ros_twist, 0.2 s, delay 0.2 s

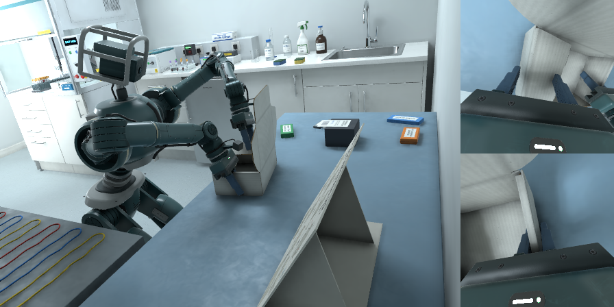R 487 -194 22, 41 -4 -91, -3 -100 2, 16. L 485 18 83, 24 -28 -93, -3 -96 28, 67. Base. Camera 792 -1138 546, -30 88 -37, 95 26 -15

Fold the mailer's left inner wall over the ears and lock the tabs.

right_twist: {linear: {x: 0.000, y: 0.000, z: 0.000}, angular: {x: 0.00, y: 0.00, z: 0.00}}
right_gripper: {position: 0.016}
left_twist: {linear: {x: 0.002, y: -0.002, z: -0.061}, angular: {x: 0.56, y: -0.04, z: 0.00}}
left_gripper: {position: 0.058}
cmd_vel: {linear: {x: 0.000, y: 0.000}, angular: {z: 0.00}}
